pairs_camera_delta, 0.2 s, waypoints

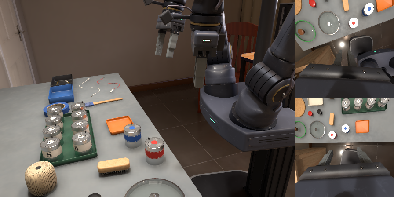R 53 -150 759, -19 96 21, -36 -27 90, 77. L 123 -44 561, -1 90 44, 12 -43 89, 17. Camera 1282, -5 -91 -41

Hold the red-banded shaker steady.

R: position x=-1 y=+41 z=-2 rotation rx=-5.1 ry=-7.4 rz=+3.7 | L: position x=-30 y=+9 z=+25 rotation rx=+1.0 ry=+4.1 rz=+4.1 grip=+1
